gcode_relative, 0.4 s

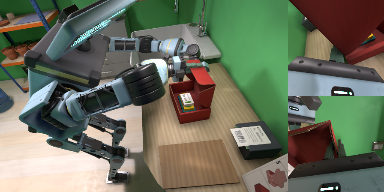R 623 -24 1008, 100 5 -7, 7 -1 100, 13. L 654 5 857, 0 -87 -50, -77 32 -56, 0. Base. Camera 415 -632 1460, -7 72 -69, 99 -3 -14

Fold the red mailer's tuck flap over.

T1 G91 G1 X-0.4 Y-0.2 Z0.4 A0.4 B-0.2 C0.1 S6.8
T2 G91 G1 X0.0 Y0.0 Z0.0 A0.0 B0.0 C0.0 S0.5
